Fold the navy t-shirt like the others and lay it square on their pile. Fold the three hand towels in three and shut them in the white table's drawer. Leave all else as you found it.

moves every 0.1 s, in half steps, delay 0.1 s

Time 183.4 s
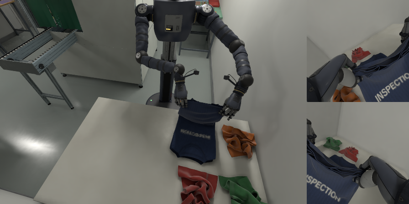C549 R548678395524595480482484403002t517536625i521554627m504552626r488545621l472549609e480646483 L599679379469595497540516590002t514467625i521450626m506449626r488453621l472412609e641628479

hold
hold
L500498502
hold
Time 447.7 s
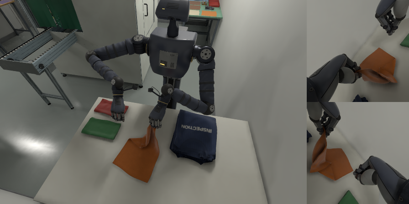C549 R450688380495598479510480403000t515549623i522555627m504545623r487550622l473552609e397639475 L498688367495598479555521581000t515455624i523447626m503453625r487453621l472451609e584686396

R514544553510500498500t500499499i499493498m499504502 L514542553510502498500
R514542553510500498500t500497500i499494498m499505502 L514542553509500496500
R513542551510500498500t499495501i499496499m499505503 L514542553509500496500
R514542553509500496500t499495501i500496499 L512542553510500498500
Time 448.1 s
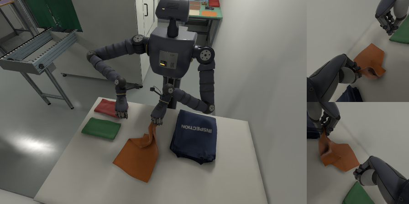C549 R453697391496599486510486401000t515549622i522554627m504545623r487551622l472553609e396642480 L501697379496599485556514582000t515455624i523447626m503453626r487453621l472451609e588692402

R514542553509500496500t499496500 L512542553512500498500
R514542553510500498500 L514542553511500496500e516516526
R514542553510500498500i500497499m499506503 L514542553509500496500e518516525
R513538551507500497500 L514538548507500497500e516516526
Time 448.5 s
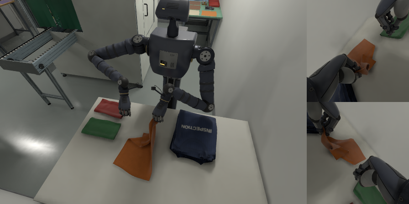C549 R456706403498600493510493401000t515548621i523554627m504544623r487551622l472553609e396644485 L504706391498600493556507582000t515455624i523447626m503453626r487453621l472451609e591696408

R508524533506500498500t498496501 L508524533506500498500
Ri499499500m498506503
R500502500t498496500
Ri500499500
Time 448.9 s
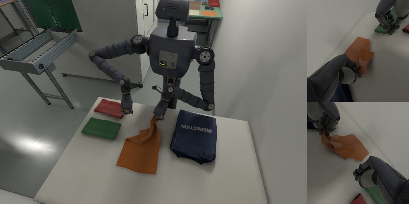C549 R458711410499600497510497401000t515547621i523553626m504544623r487551622l472553609e396646488 L506711398499600496556503583000t515455624i523447626m503452626r487453621l472451609e593698412

hold
hold
hold
R501498502 L498500501
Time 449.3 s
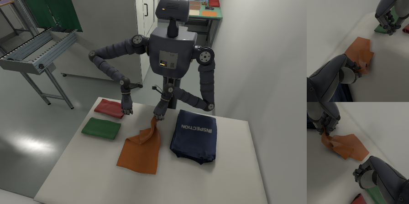C549 R457712410499600497510497401000t513544621i523551626m502550625r487551622l472553609e396646488 L506711398499600497556503583000t515455624i523447626m503452626r487453621l472451609e593698412

hold
R498500501i499500500m501500500
Rt500500501
R500500500
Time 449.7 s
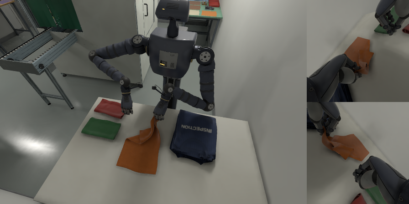C549 R457711410499600497510497401000t513544621i523551626m502550626r487551622l472553609e396646489 L505711398499600497556503583000t515455624i523447626m502452626r487453621l472451609e593698412

Rm500499500
Rt500501500m500499499
Ri500499500
hold
L500498500e508480469
Rm501498499 Le512458442
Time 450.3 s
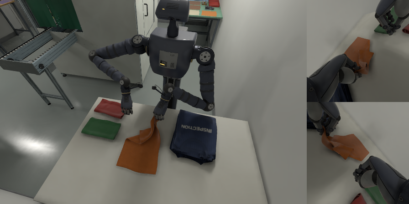C549 R457711410499600497510497401000t513544621i523552626m503551625r487551622l472553609e396646489 L505711398499600497556503583000t515455624i523447626m503452626r487453621l472451609e593698412

Ri499498499 Le510448432
Le507446435
Le504442437
Le501440440
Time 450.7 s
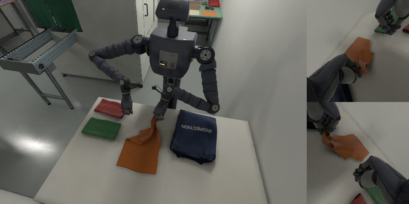C549 R457712410499600497510497401000t513544621i522551626m503551625r487551622l472553609e396646489 L505711397499600496556503583000t515455624i523447626m503452626r487453621l472451609e594688399

Le496438446
Le493436449
Le490434450
Le487436456
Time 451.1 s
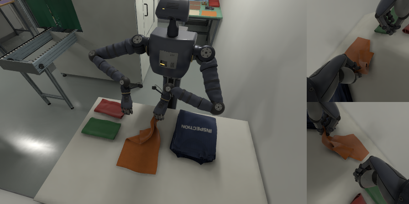C549 R457711410499600497510497401000t513544621i522552626m503551625r487551622l472553609e396646489 L505711398499600496556503583000t515455624i523447626m502452626r487453621l472451609e594675387

Le492458473
hold
hold
hold
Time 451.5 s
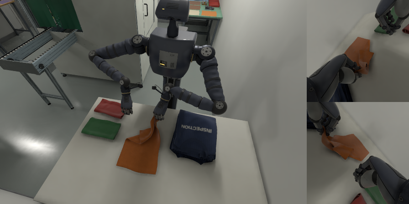C549 R457711410499600497510497401000t513544621i522552626m503551625r487551622l472553609e396646489 L505711398499600497556503583000t515455624i523447626m502452626r487453621l472451609e592666382

R501500497500498500500 L502500499
R508500488496490500500t500498501i500501501m500501500r500502500l500502500 L505502502
R515502477493484498500t500487502i501513502m499511501r500511501l499507501e501498485 L510504505
R519502471492480497500t500477502i501519501m499515501r500516500l499516501 L512506504502500499500
R519502467490480497500t500478501i499518500m500516500r500519500l500518500 L512506504
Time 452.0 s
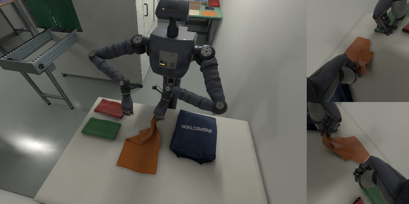C549 R459712407500600494516494401000t513541622i522555627m503554626r487555622l472556609e396646487 L506712398499600497556503583000t515455624i523447626m502452626r487453621l472451609e593667382

R520504469490480495500i499514499m501512499r500512499l501511499 L512506504503500501500
R521506471490478495500t501495500i499505499m501508499r500507500l501508499 L510506505503500501500
R518508469490478497500 L510506505504500499500
R520508469492480497500 L510506505
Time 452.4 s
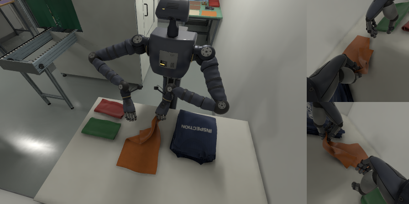C549 R463713400504599488531487406038t513520623i522574626m504571625r487573622l472573609e397647483 L509713399499600498556502583000t515455624i523447626m502452626r487453621l472451609e596667383

R521508471492480495500 L510504505
R521508471490480495500t501501501i499499499 L510504505502500499500
R519510471490482497500 L510506505
R521512471492484495500 L508506505
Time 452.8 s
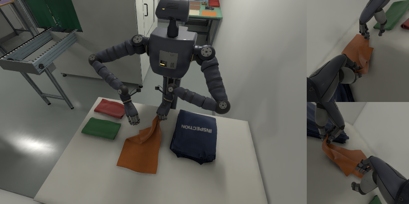C549 R468714394509598482544480412038t514520624i521573626m504573625r487574622l472576609e398648477 L511714400500600500556500583000t515455624i523447626m502452626r487453621l472451609e598667383

R521514471492484495500 L508506503
R521518471492484495500 L508506503
R521520471492486495500 L508506503
R521524471493486494500 L508506505
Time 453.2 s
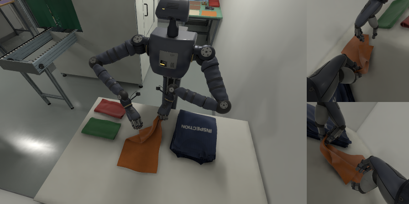C549 R473717387515596478554473420037t515521624i521573625m504573625r487574622l472576609e400649471 L513715401500600500556500583000t515455624i523447626m502452626r487453621l472451609e599668384

R522524472493486494500 L507506506
R520524473492486495500 L504504505
R513516482 L503502501
R504506494497496499500 Le500494496
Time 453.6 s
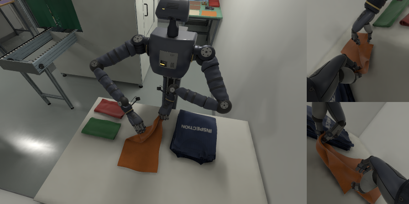C549 R477722382521595475560468426037t515521624i521573625m504573625r487574622l472576609e403649462 L514717402500600500556500583000t515455624i523447626m502452626r487453621l472451609e600669385

hold
R501498502500500500500
hold
R500500500
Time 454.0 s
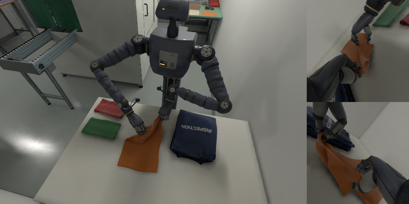C549 R478723380522594474561466429037t515521624i521573625m504573625r487574622l472576609e404649461 L514717402500600500556500583000t515455624i523447626m502452626r487453621l472451609e600668384

hold
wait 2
R500502500
hold
hold
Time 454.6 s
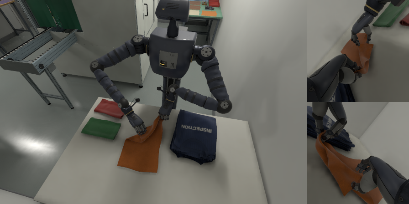C549 R478724380522594474561466429037t515521624i521573625m504573625r487574622l472576609e404649461 L514717402500600500556500583000t515455624i523447626m502452626r487453621l472451609e600668384

hold
R500508504
R497518508
R497522510
R497522508
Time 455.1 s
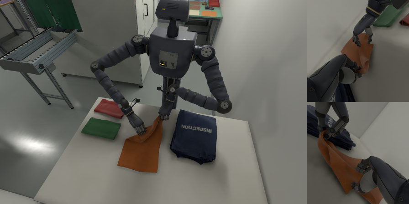C549 R477726381522594474561466429037t515521624i521573625m504573625r487574622l472576609e404651462 L514717402500600500556500583000t515455624i523447626m502452626r487453621l472451609e600668384

R498526505
R499528503
R503520501
hold
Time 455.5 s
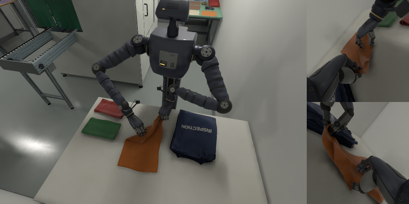C549 R477731382522594474561466429037t515521624i521573625m504573625r487574622l472576609e405655463 L514717402500600500556500583000t515455624i523447626m502452626r487453621l472451609e600668384

Rt500499500
hold
R499502503
R496502512502506499500 L500502500
R491502523503512501500t500498500 L501506502
R487502528503516503500 L501506504
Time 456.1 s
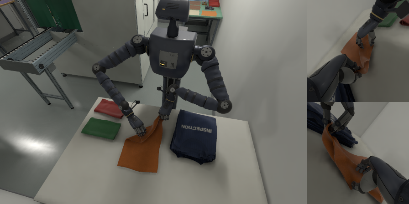C549 R477732383522594474560466428036t515522624i521573625m504573625r487574622l472576609e405656464 L514717401500600500556500583000t515455624i523447626m502452626r487453621l472451609e600668384

R487502528503516503500 L499506503
R487502528503516501500t501497500 L500506500
R487502528503516501500t501496501 L500508500
R487502528503516503500 L501508502
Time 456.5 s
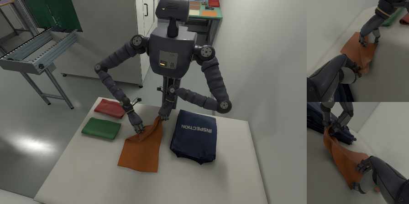C549 R474732389518595474552469421036t515521624i521573625m504573625r487574622l472576609e404664476 L514718402500600500556500583000t515455624i523447626m502452626r487453621l472451609e601669385

R488502530503516503500 L501508502
R489504532503516501500 L501508502
R489504532503518501500 L501508502
R489504532503518501500 L501508502
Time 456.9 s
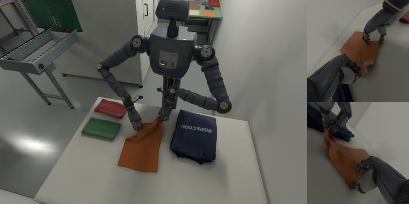C549 R472732395513596475543471414037t515521624i521573625m504573625r487574622l472576609e405668486 L515720402500600500556500583000t515455624i523447626m502452626r487453621l472451609e601669385

R489502534503520501500t500496500 L501510502
R489502534503520501500 L501510502
R491502531503518501500 L500508504
R495502519 L499504503
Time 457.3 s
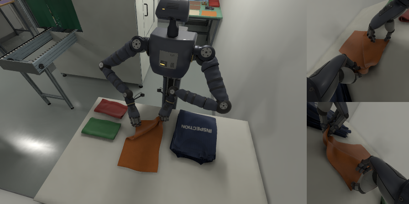C549 R469732402509596475530473409037t515520624i521573625m504573625r487574622l472576609e406671495 L515722403500600500556500583000t515455624i523447626m502452626r487453621l472451609e601670386

R498502507501504502500 L500502500
hold
hold
Rt500498501
